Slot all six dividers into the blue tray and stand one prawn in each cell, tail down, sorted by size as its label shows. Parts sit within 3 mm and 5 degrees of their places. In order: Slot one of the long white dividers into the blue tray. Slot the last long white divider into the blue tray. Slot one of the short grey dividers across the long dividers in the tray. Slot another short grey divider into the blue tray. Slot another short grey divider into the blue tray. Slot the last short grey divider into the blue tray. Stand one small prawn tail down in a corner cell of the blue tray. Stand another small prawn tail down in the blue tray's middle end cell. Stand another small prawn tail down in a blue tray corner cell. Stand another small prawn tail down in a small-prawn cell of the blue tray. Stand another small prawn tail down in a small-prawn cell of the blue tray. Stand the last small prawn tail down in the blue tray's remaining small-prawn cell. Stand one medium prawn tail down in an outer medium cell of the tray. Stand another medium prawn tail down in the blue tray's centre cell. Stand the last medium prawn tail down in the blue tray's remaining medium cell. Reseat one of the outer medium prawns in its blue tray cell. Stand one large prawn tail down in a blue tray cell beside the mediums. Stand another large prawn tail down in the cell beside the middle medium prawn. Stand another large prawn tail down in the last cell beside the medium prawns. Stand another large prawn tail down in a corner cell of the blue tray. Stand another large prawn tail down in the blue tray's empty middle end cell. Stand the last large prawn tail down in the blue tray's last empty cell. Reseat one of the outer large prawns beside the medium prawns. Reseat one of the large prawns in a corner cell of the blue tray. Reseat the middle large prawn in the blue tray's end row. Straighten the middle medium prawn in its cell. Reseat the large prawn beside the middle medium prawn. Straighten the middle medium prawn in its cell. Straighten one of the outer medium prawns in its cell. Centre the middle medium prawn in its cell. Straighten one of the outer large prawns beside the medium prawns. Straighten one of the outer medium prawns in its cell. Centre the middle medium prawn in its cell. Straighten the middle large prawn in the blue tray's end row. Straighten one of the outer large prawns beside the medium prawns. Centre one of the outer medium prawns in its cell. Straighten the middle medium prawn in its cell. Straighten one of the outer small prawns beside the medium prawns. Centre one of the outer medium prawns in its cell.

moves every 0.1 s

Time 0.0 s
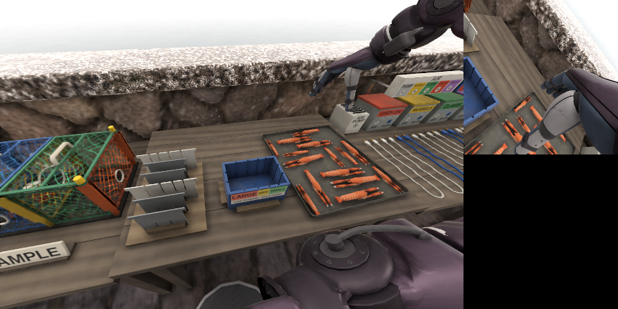C544 R562543343500600500449500586080t513490603i518589604m503590605r489590602l476588586e599518265 E469544

R499500500
B500498502
B499491508
B498482516
B496472524
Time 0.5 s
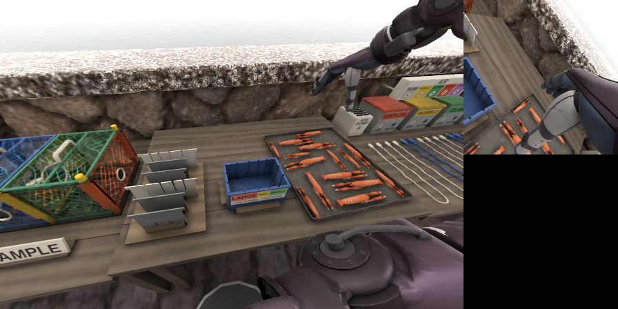C544 R563543343500600500449500586080t513490603i518589604m503590605r489590602l476588586e600518264 E469544

B496464530
B495457536
B495451542
B495446547
B495443549
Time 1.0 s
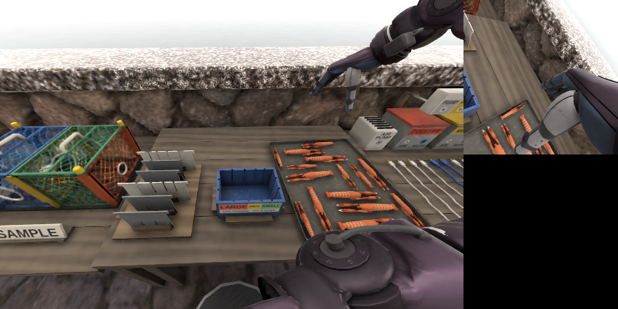C544 R562543343500600500449500586080t513490603i518589604m503590605r489590602l476588586e598518262 E469544

B495441550
B495441550
B495442550
B494445547
R497499500 B495449544
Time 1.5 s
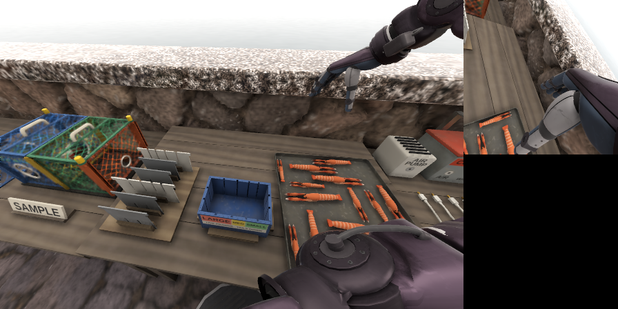C544 R562543343500600500449500586080t513490603i518589604m503590605r489590602l476588586e597518262 E469544

B495455538
B496462533
B496469527
B498478519
B499487511
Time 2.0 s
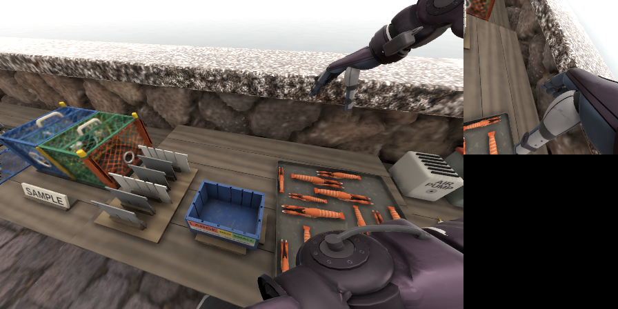C544 R562543343500600500449500586080t513490603i518589604m503590605r489590602l476588586e598518264 E469544

hold
hold
hold
hold
hold
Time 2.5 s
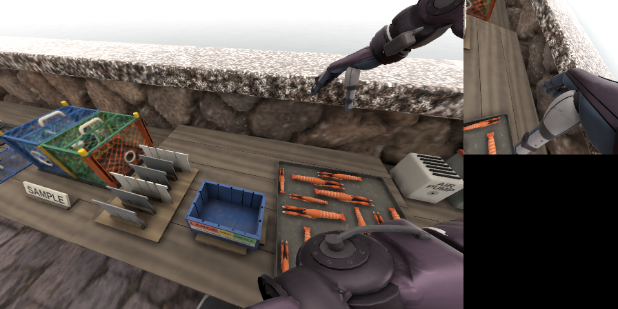C544 R562543343500600500449500586080t513490603i518589604m503590605r489590602l476588586e600518265 E469544

hold
hold
hold
hold
Rr500496501
Ri501500500m501500500r500476499l501487505
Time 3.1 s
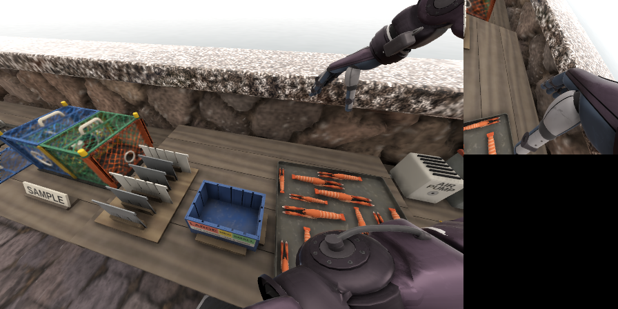C544 R562543343500600500449500586080t513490603i518589604m503590605r489587603l476587586e599518265 E469544

Ri502500500r501450481l504461502
Rm502500500r502452459l506448481
Rr502473457l504462461
Rr501494474l502486467
Rl500499482
